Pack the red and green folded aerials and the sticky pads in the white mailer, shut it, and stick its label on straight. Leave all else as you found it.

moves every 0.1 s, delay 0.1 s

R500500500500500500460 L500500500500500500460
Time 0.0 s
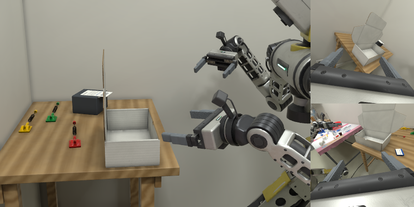C517 R548572584445538426419497558110e626604614 L514576457424517562559480578110e615601401

R497501496501500500460 L498500503499500499460
R493504490502499499460 L494500508497501497460
R487507481503498498466 L488499515494502495474
R481509473504498498500 L483499521491502492500
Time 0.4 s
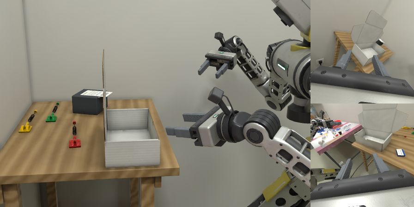C517 R546573581446540426418497557047e625604615 L512576460425521562559481578049e612599399

R480510471504498497500 L482499523490501491500e448472480
R481509473504498497500 L484499521491501492500e451472487
R482508474504499498500 L485499520492501492500e453476495
R481509473504499498500 L486496519492501491500e450484505
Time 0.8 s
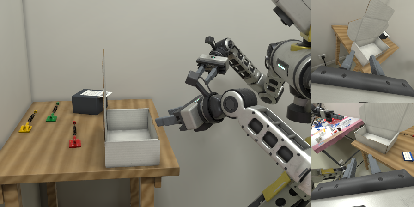C517 R537577569451547427416496554036e619599621 L504576469430539560559484579046e591589392

R480509472504498498500 L488491519491500491500
R479509470505497498500 L492486521490499491500
R479510468505498497500e460479512 L498477520490497491500
R480510465505498497500e452496496 L504469517491495492500
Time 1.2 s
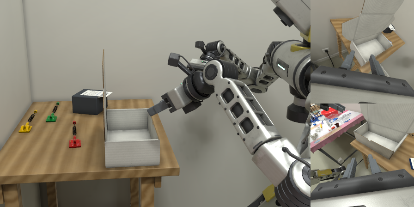C517 R529582556455554429414496551036e607590629 L500572478436556552556487582046e568584398

R483509461505497497500e446509483 L511463512492493493500
R487508457505497497500e446512476 L517461507494492494500e462461522
R493506456505497497500e450511472 L520460504495492495500e473450512
R500503454505497497500 L521460502495491496500e483440505
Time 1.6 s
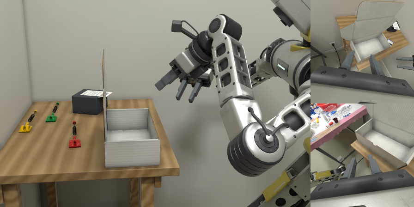C517 R522586539461562432412496547036e585591624 L505556483437568539545491589046e548570409

R505501454504497498500 L522460502496491496500
R509500455504497498500 L522460502496491496500e497436506
R512500456504497498500 L522460502496491496500e507430503
R513499456503497498500 L522460501496491496500e511437506
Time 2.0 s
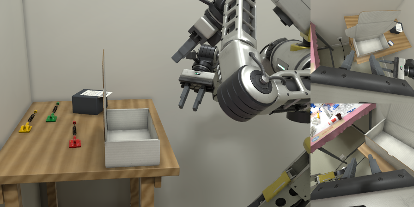C517 R524586519466567434410496543036e566594609 L515538484437574524532496595046e542544412

R512499459503497498500 L520463502496492497500e513445510
R511499465503497498500 L518467502497493497500e515454509
R509499474502497498500 L514475501498495498500e514466506
R505500483 L508484501499497499500e511479503
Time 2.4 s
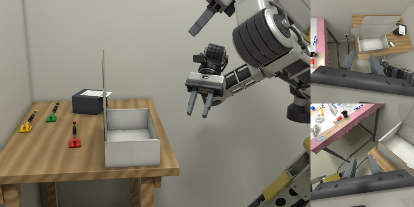C517 R530586502471572436408497538036e553594593 L523523484439578513520499598046e548520416

R502500492 L503493501e506490501
hold
L500500500500500500500
L500500500
B500500499
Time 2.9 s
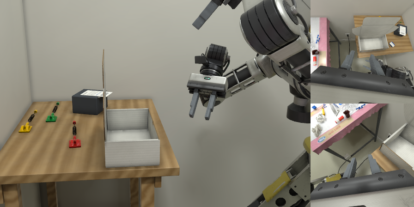C517 R531586499472572436407498538036e551593588 L525520485439579511518500598046e551514417

B500500492
B500500480
L500500501 B500500467
B500500455
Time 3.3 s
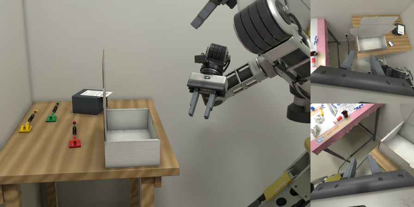C517 R530586502470572437409498541036e554593590 L524520488440579514522500597046e548514419

R500500501 L500500501 B500500446
B500500438
B500500431
B500500426
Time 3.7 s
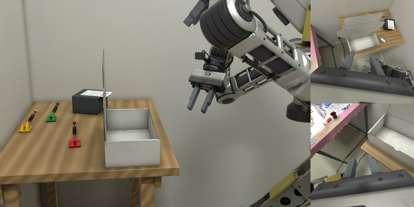C517 R530586518459572443418498557036e567593600 L522520505443579524539500592046e534514431

L500500501 B500500424
B500500425
B500500427
B500500431
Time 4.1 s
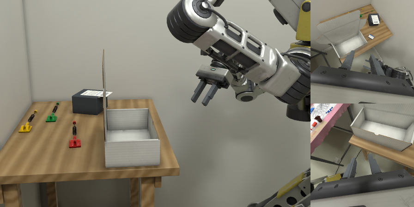C517 R534586538447572454433498574036e589593609 L523520528450579536559500581046e519514452

B500500437
L500500499 B500500446
B500500455
B500500466
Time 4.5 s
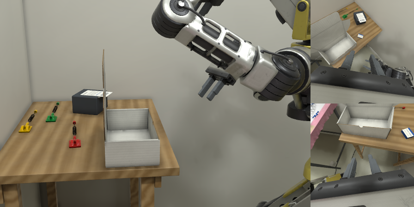C517 R541586553440572465447498585036e609593613 L528520545458579545573500569046e509514473

B500500479
B501500491
R499500499 L499500499 B507500499
B518500501
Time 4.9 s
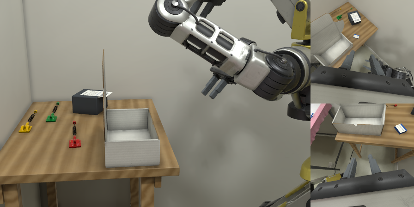C517 R543586557438572468452498588036e616593613 L530520550460579547576500564046e507514481

B533500500
B545500500
R499501501 B554500500
B559500500
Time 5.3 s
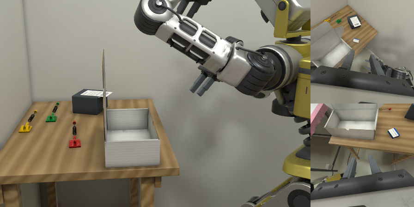C517 R531586567438572468452498588036e606593622 L518520560460579547576500565046e497514489

B560500500
B557500500
B549500500
B539500500
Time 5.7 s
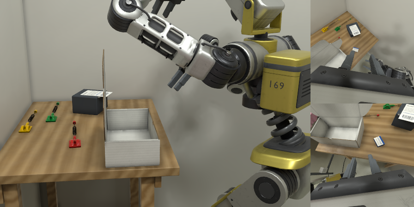C517 R512586584438572468452498588036e587593639 L498521577460579547576500565046e478514506

B527500500
B513500500
B502500503
B499500510
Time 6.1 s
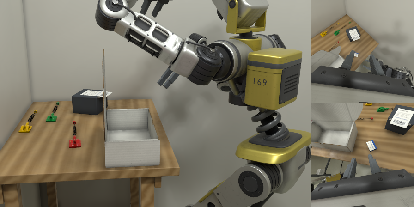C517 R504586591438572468452498588036e578593647 L491521584460579547576500565046e468514515

B500500518
B501500527
L500500499 B502500535
R500500499 B502500543
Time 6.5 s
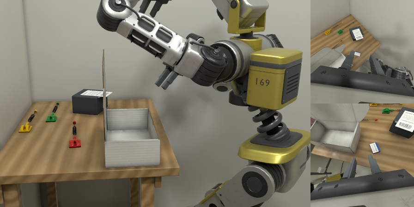C517 R502586586440572464446498584036e572593647 L489520578457579544572500569046e470514509

B503500551
B503500557
B503500563
L500500499 B503500568
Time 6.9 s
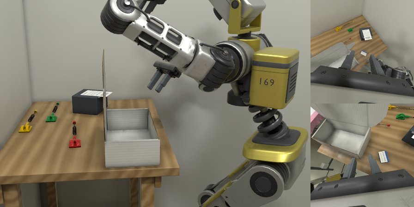C517 R495586573447572455434498575036e556593645 L484520563451579537560500580046e476514493

B503500573
B503500576
R500500499 B503501579
B503501580
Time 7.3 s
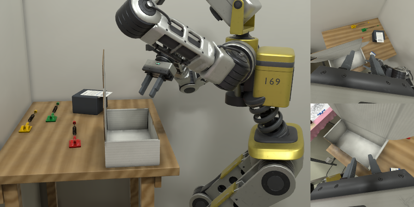C517 R490586554459572444418498558036e533593638 L481520542444579525540500592046e489514472

B503500581
L500500500 B503500581
B503500580
B503500578
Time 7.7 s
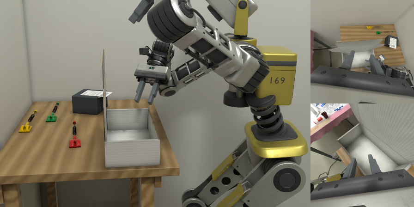C517 R489586532474572436407498536036e510593625 L483520518439579510517500599046e508514453

B503500575
B503500571
B503500566
B503500560
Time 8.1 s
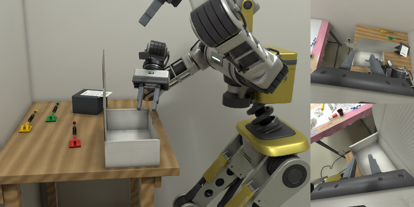C517 R493586513489572431401498514036e493593607 L491520498438579496494500600046e530514440

B502501554
B502501547
R500500501 L500500500 B501500539
L499500501 B501500532
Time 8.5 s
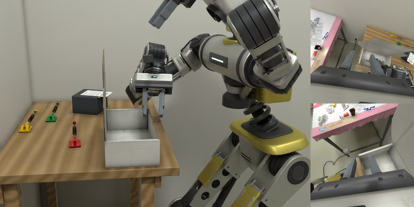C517 R498586500500572430400498498036e482593592 L498520485440579487478500598046e547514433

B501500524
B501500515
R499500501 L499500501
hold
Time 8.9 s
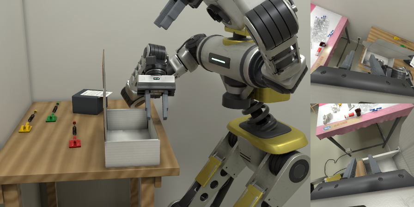C517 R501586495504572431400498492036e479594585 L502520480441579483472500596046e555514431

hold
hold
R497493506501499501500
R493485514502498501500
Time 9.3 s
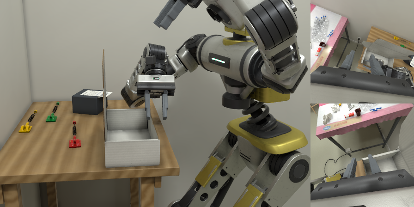C517 R500586496504572431400498492036e479594585 L502520480441579483472500596046e555514431

R489476522504497501500
R487470528505495502500
R484467532506494502500e483467516
R482466533506495502500e483459521
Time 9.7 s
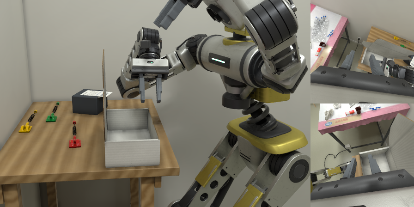C517 R495575507506576435401496485036e474586588 L502520480441579483472500596046e555514431

R480464532506495502500e484453529
R480464531506494502500e489451531
R478465531507494501500e494455530
R477466530507494501500e499454528
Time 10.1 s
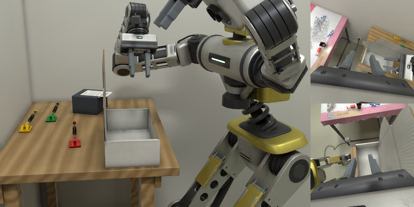C517 R486559521509582443403494477036e467566600 L502520481441579483472500596046e555514431

R475466528507495501500e502455525 Le500500500
R472466526507495500500e505457520
R469467524507495500500e506460513
R466469522507495500500e507461507
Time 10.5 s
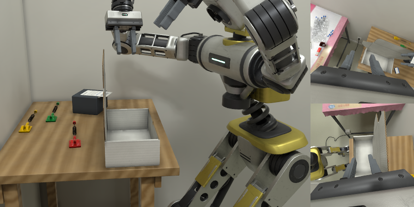C517 R475544533513587453405497469036e468547611 L502520480441579483472500596046e555514431

R462474520507496500500e507464502
R457481518506497500500e507469499
R455495514503498500500e506478501
R455510510500500501500e504491503
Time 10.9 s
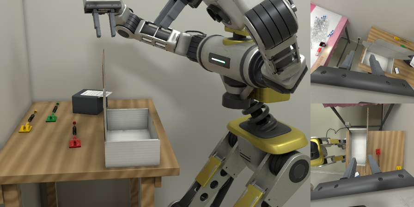C517 R457534541516591462407501463036e471531613 L502520480441579483472500596046e555514431

R459526505496502501500e500508507
R465538500494503501500
R472544498494504501500
R478546498493504500500
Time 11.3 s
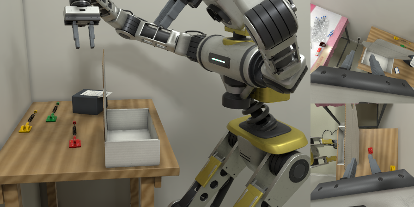C517 R441546543514589456406498465036e471533615 L502520481441579483472500596046e555514431

R482548498493504499500
R486549498494504498500
R490549498494504498500
R493550499494503498500
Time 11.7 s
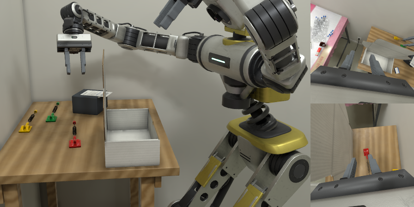C517 R433567542513584447404497471036e471545621 L502520480441579483472500596046e555514431

R495551499494503497500
R496550498495503497500
R497548497496503497500
R499545496497502498500
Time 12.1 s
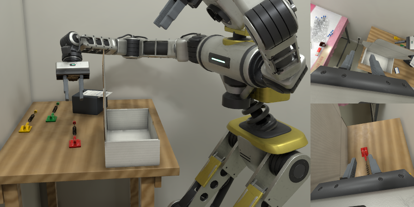C517 R431589542514579440403499476036e474556625 L502520480441579483472500596046e555514431

R500535496498501499500
R500523496
R500511498
R500504499
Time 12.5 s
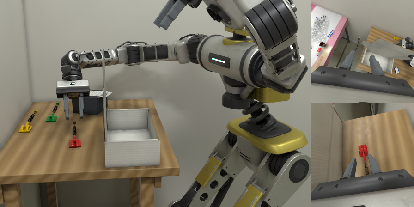C517 R431603540515577438403500477036e474562625 L502520480441579483472500596046e555514431

R500500500
hold
R500501500
R500508498
R500515496
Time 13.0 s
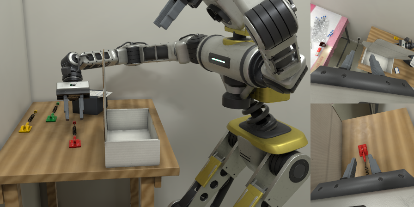C517 R431604540514577438403500477036e474563625 L502520480441579483472500596046e555514431

R499520495
R500522494
R500520494
R500517496
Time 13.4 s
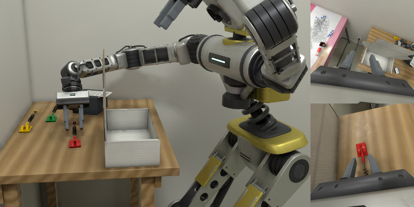C517 R431613537515577438403500477036e474566623 L502520480441579483472500596046e555514431

R501514497
R501512497
R501507498
hold
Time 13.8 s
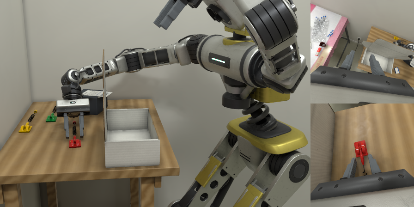C517 R431619536515577438403500477036e474569621 L502520480441579483472500596046e555514431

R500500500
R500500500500500500472
hold
hold
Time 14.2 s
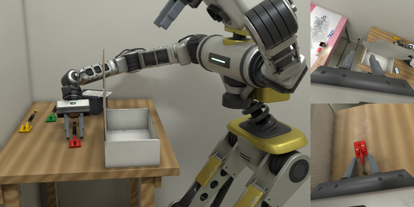C517 R431619536515577438403500477019e474569621 L502520480441579483472500596046e555514431

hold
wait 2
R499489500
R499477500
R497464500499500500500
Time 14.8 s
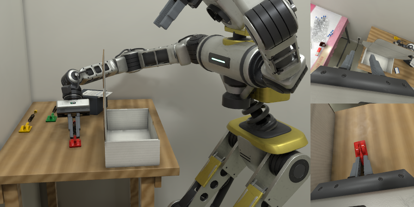C517 R431617536515577438403500477010e474568621 L501520480441579483472500596046e555514431

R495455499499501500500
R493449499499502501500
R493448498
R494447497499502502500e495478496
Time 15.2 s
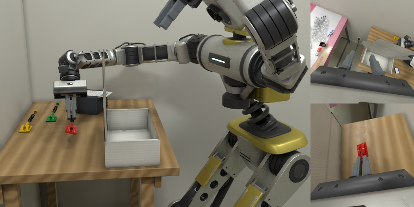C517 R429598536513576437402499479006e473562622 L502520480441579483472500596046e555514431

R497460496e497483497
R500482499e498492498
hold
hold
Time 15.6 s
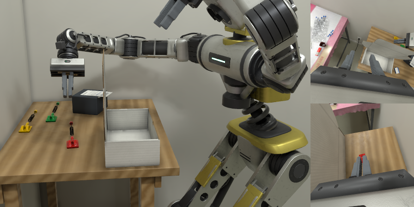C517 R428582534510576436402497480006e471555621 L502520480441579483472500596046e555514431

hold
R501507500500500500531
R501515501500499499500
R502524501501498499500
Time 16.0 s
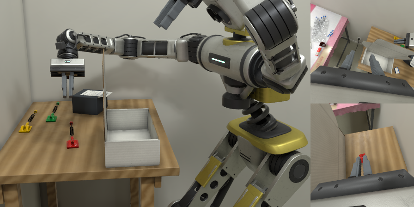C517 R428583535511576436402497480023e471555621 L502520480441579483472500596046e555514431

R502529501501498499500
R503532502501498499500
R503531502500497499500
R502524501
